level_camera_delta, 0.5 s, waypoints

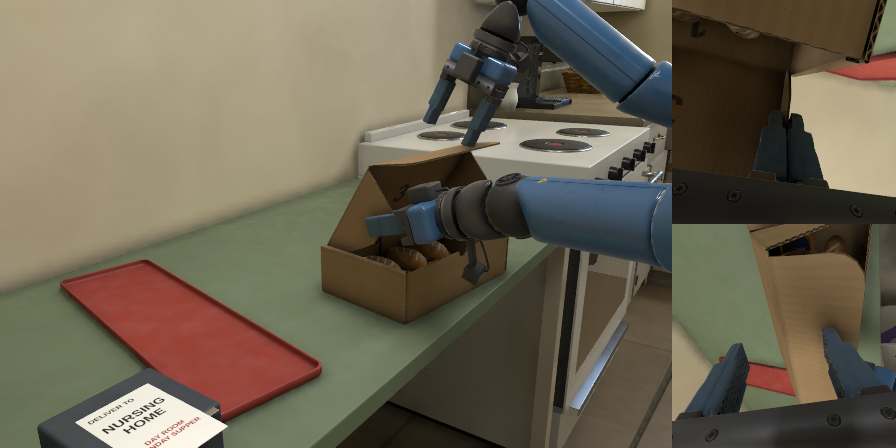R 182 133 940, -40 91 11, 65 36 -67, 70. L 58 257 818, -70 29 65, -67 4 -75, 6. Base. Camera 1172, -1 30 95, 100 2 0

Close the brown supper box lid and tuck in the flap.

R484559516497500498492 L500499501500500500494 B500500500
